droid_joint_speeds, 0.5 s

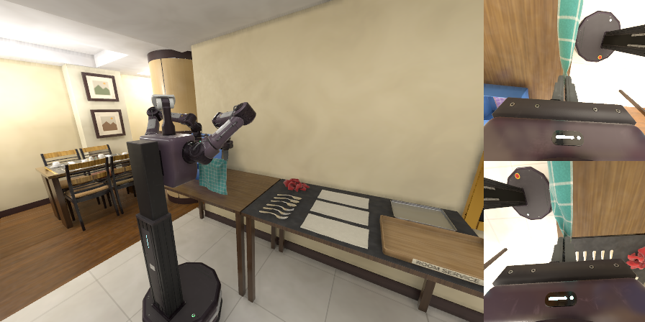R joints 147 40 -117 124 -75 41 79, 373 -145 341, 0 3 -100, 100 1 0, 2. L joints 145 35 -114 123 -72 42 86, 374 114 341, 0 -3 -100, -100 -1 0, 3. Torso joints 747. Base. Camera -591 -910 656, 81 53 -26, 54 -84 -3

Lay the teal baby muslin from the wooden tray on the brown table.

[0.00, 0.00, 0.00, 0.00, 0.00, 0.00, 0.00, 1.00, 0.00, 0.00, 0.00, 0.00, 0.00, 0.00, 0.00, 0.95, 0.000, 0.000, 0.171, 0.000]
